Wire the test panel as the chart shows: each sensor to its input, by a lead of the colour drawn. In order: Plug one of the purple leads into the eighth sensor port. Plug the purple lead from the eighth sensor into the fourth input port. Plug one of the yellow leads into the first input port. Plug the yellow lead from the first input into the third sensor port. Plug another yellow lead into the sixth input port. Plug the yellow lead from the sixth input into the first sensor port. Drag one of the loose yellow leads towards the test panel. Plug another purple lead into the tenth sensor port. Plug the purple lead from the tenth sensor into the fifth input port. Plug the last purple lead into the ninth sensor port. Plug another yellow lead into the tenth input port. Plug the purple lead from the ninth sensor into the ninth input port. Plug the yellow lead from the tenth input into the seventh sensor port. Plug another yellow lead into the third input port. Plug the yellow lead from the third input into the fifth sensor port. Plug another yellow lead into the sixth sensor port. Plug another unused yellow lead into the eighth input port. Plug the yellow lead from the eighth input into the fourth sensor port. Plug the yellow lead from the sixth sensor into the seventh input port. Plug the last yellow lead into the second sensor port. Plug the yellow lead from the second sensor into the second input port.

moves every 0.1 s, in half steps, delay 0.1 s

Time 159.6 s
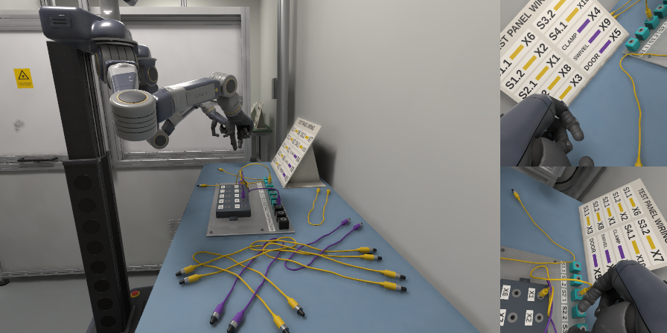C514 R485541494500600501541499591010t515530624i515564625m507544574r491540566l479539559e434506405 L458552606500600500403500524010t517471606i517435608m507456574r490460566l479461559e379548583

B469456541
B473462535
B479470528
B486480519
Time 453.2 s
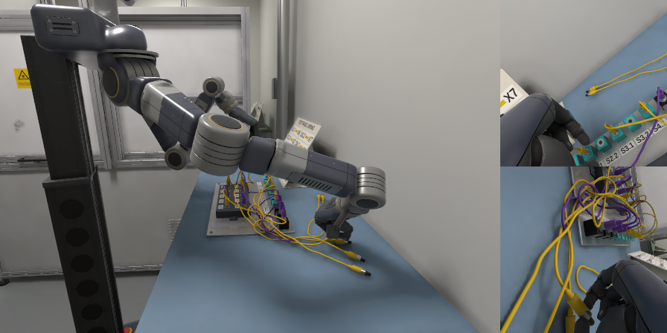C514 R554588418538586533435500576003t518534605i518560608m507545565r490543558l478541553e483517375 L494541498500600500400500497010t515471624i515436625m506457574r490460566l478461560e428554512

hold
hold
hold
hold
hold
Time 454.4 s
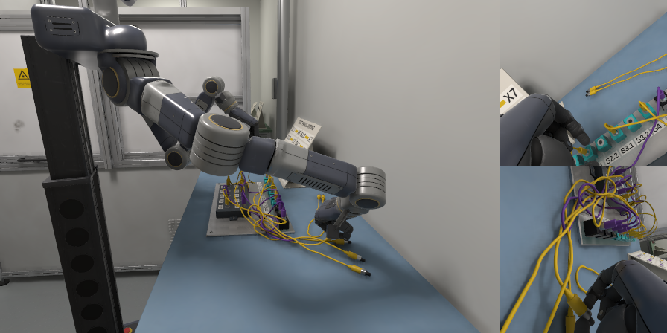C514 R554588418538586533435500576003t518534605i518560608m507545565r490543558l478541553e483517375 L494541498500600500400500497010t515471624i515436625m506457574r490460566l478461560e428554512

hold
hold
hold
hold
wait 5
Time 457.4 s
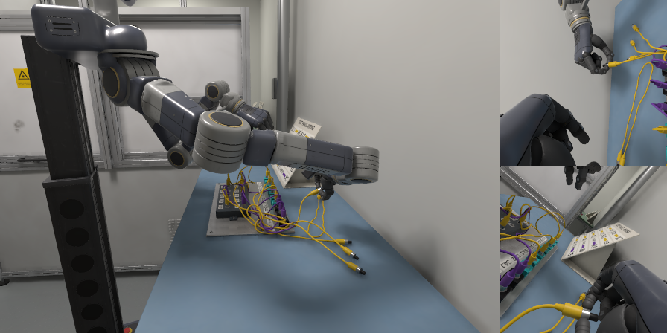C514 R546565443495588548493452587002t517535606i518559607m507545563r490543556l478542551e484516375 L510536484548584526436513575012t515472624i515434625m506457574r490460566l478461560e429553516

R474482565537536533500 L527512479509554465500
R474484568537532527500 L529514480508554464500
R474486568534526519500t502508496i501492496 L531518480504550466500
R473490567528522514500t502506498i501495498 L533522481500544470500
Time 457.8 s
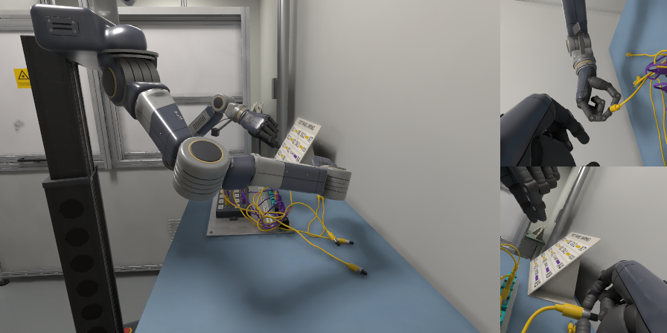C514 R541561458491569572527432568002t516535606i518558607m507545563r490543556l478542551e474528374 L518538478575566507475518595012t515472624i515434625m506457574r490460566l478461560e422557521

R475492561516514509500 L534526482499532477500
R479494554507506504500t502507497i501493497 L532528482499520486500
R484496539i501494497 L522524487
R489498525t503508497i501493496 L512518492500502497500
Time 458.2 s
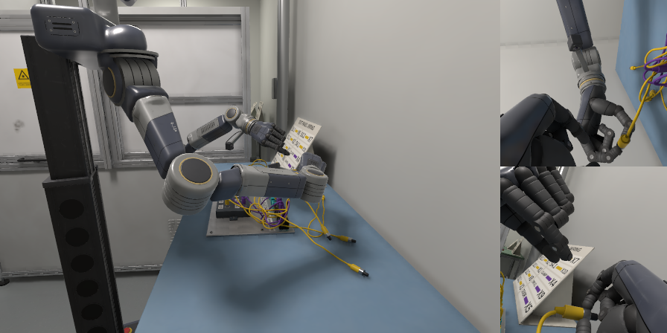C514 R537560471494560580536427558002t516535606i518558608m507545563r490543556l478542551e468536376 L526544473583555490498520598012t515472624i515434625m506457574r490460566l478461560e421557524

R494498513t504509496i502492495
R495498506t504511495i502490495 L497502500
Rt504512494i502489494
Rt505514493i502488493
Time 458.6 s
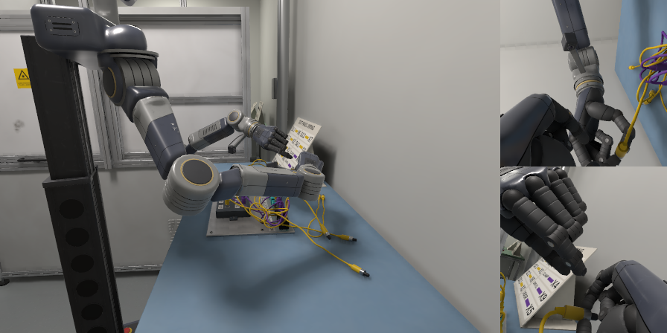C514 R536560473494560580536427558001t516535606i519558607m507545563r490543556l478542551e468537377 L527546472583555490499520598012t515472624i515434625m506457574r490460566l478461560e422557523

hold
Ri502489494
R499498501
hold
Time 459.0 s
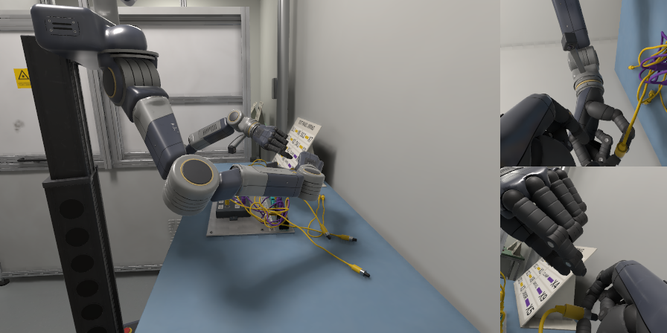C514 R536560473494560580536427558001t516535605i518558607m507545563r490543556l478542551e468537377 L527546473583555490498520598012t515472624i515434625m506457574r490460566l478461560e422557523

hold
hold
hold
hold
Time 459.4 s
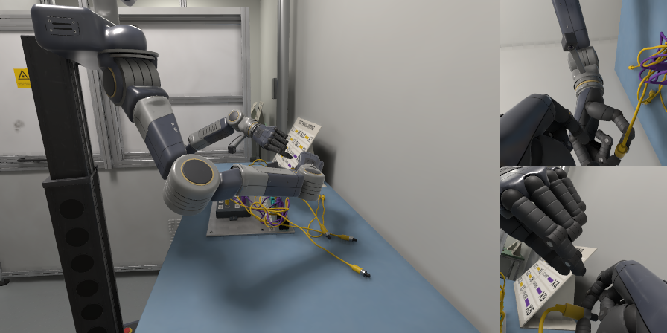C514 R537560473494560580536427558001t516535605i518558607m507545563r490543556l478542551e468537377 L527546473583555490498520598012t515472624i515434625m506457574r490460566l478461560e422557523

hold
hold
hold
hold
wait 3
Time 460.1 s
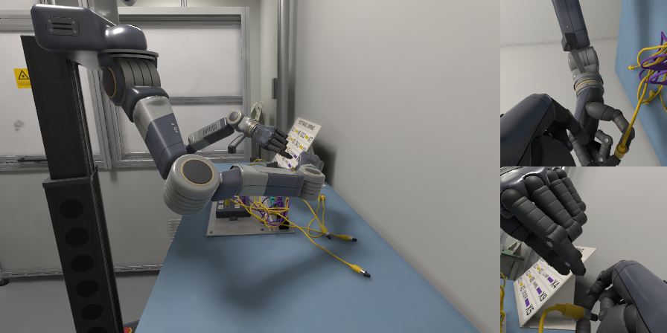C514 R537560473494560580536427558001t517535605i518558607m507545563r490543556l478542551e468537377 L527546473583555490498520598012t515472624i515434625m506457574r490460566l478461560e422557523

hold
hold
hold
hold
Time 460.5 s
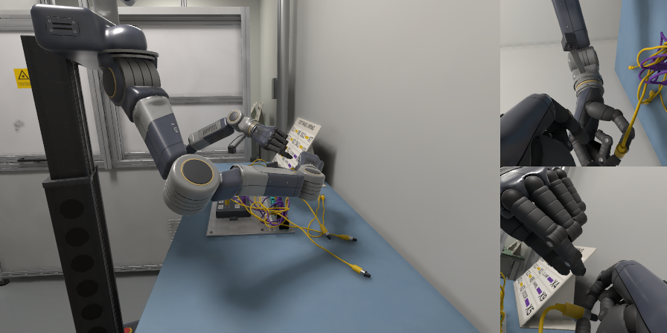C514 R537560473494560580536427558001t517535605i518558607m507545563r490543556l478542551e468537377 L527546473583555490498520598012t515472624i515434625m506457574r490460566l478461560e422557523

hold
hold
hold
hold
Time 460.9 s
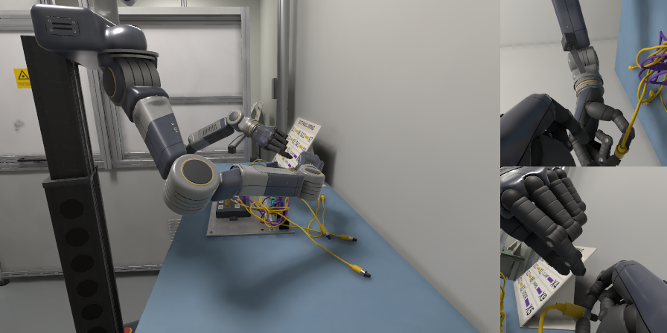C514 R537560473494560580536427558001t517535605i518558607m507545563r490543556l478542551e468537377 L527546473583555490498520598012t515472624i515434625m506457574r490460566l478461560e422557523

hold
hold
hold
hold
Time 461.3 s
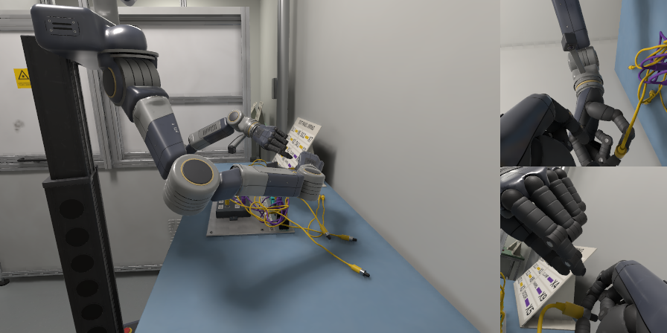C514 R537560473494560580536427558001t517535605i518558607m507545563r490543556l478542551e468537377 L527546473583555490498520598012t515472624i515434625m506457574r490460566l478461560e422557523

hold
hold
hold
hold
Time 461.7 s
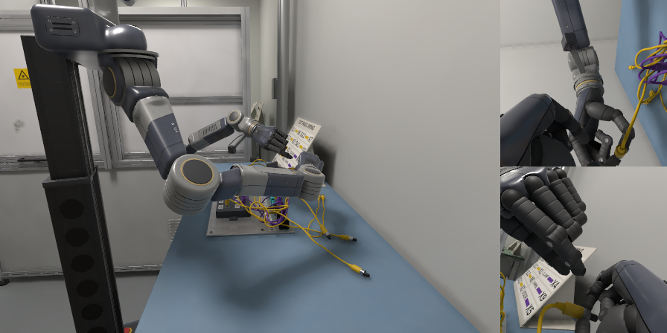C514 R537560473494560580536427558001t517535605i519558607m507545563r490543556l478542551e468537377 L527546473583555490498520598012t515472624i515434625m506457574r490460566l478461560e422557523

hold
hold
hold
hold
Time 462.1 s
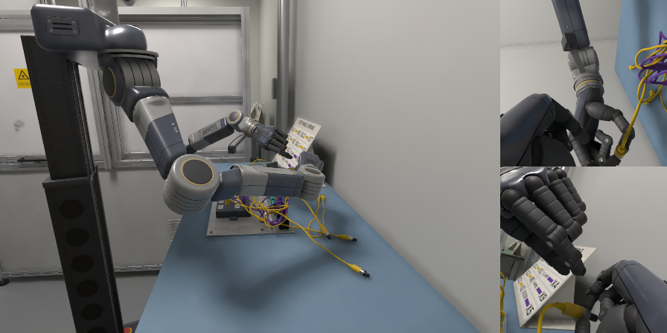C514 R537560473494560580536427558001t517535605i519558607m507545563r490543556l478542551e468537377 L527546473583555490498520598012t515472624i515434625m506457574r490460566l478461560e422557523

hold
Le505496510
Le507494528
Le511490539
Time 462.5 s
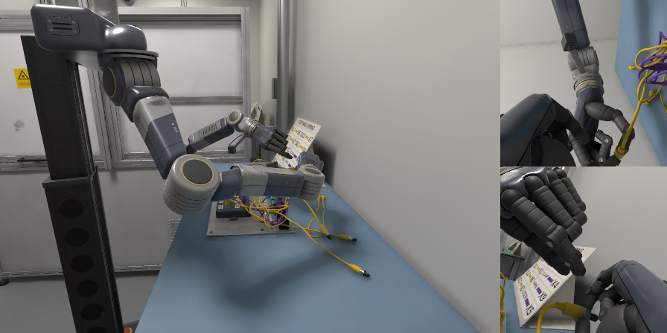C514 R537560473494560580536427558001t517535605i519558607m507545563r490543556l478542551e468537377 L527546473583555490498520598012t515472624i515434625m506457574r490460566l478461560e422556524

Le510486543
Le511484545
Le513482546
Le514478547
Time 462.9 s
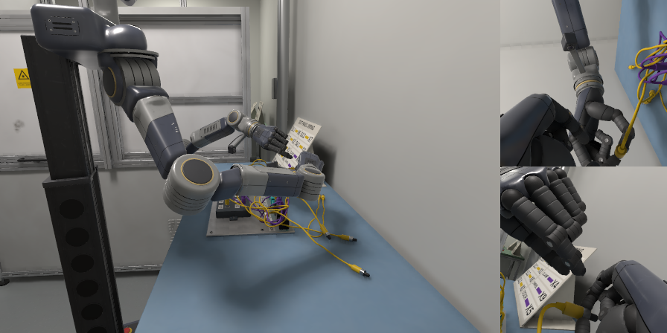C514 R537560473494560580536427558001t517535605i519558607m507545563r490543556l478542551e468537377 L527546473583555490498520598012t515472624i515434625m506457574r490460566l478461560e424554533

Le516474549
Le517470550
Le517466550
Le520462550
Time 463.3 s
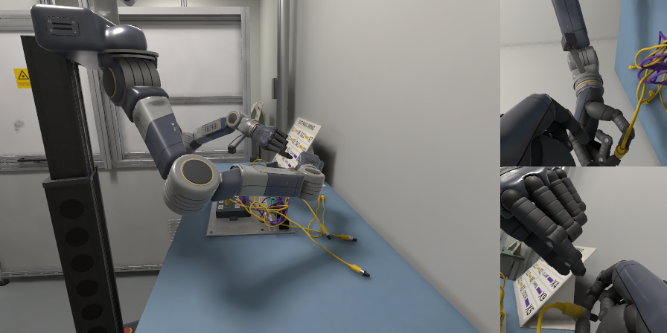C514 R537560473494560580536427558001t517535605i519558607m507545563r490543556l478542551e468537377 L527546473583555490498520598012t515472624i515434625m506457574r490460566l478461560e427549544

Le521456548
Le523452547
Le523448544
Le524446540
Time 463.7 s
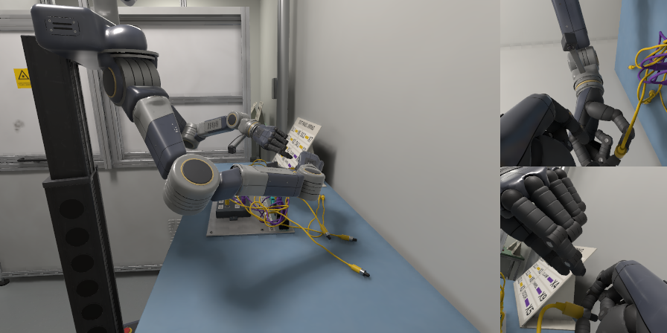C514 R537560473494560580536427558001t517535605i519558607m507545563r490543556l478542551e468537377 L527546473583555490498520598012t515472624i515434625m506457574r490460566l478461560e431540555

Le524442537
Le525440532
L496502502498502496500e516454525
L492508503499504483500e491492516
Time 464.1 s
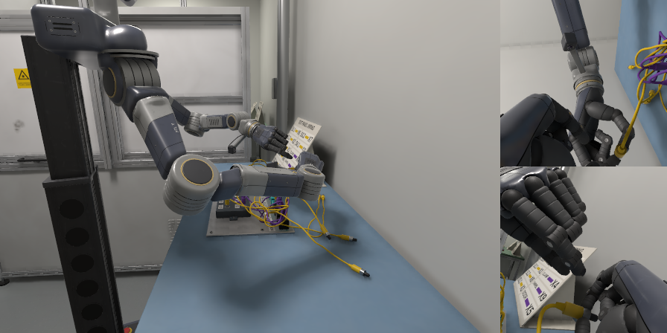C514 R537560473494560580536427558001t517535605i519558607m507545563r490543556l478542551e468537377 L527546473583555490498521598012t515472624i515434625m506457574r490460566l478461560e436528562

Rt504513494 L486514504497504470500e472520510
L483516504495504466500e469522508
L485516505495504466500
L485518505495504466500
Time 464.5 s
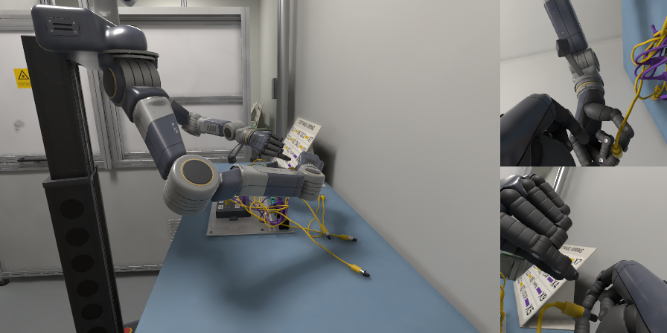C514 R537559473494560580536427558001t518535606i519558607m507545563r490543556l478542551e468537377 L526548473591538486505523597012t515472624i515434625m506457574r490460566l478461560e431530565

L486518504495504466500
L488518505497506468500
L492518503498506469500
L500518500497504473500
